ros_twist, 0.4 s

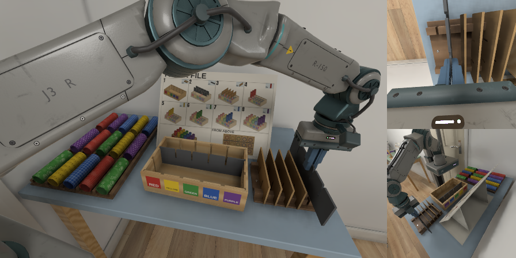R 519 -514 89, 0 0 -100, -12 99 0, 3. Camera 95 -320 427, 80 26 -54, 30 -95 -1

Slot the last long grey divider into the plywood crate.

twist: {linear: {x: -0.030, y: 0.121, z: 0.195}, angular: {x: 0.00, y: -0.01, z: 0.33}}
gripper: {position: 0.000}
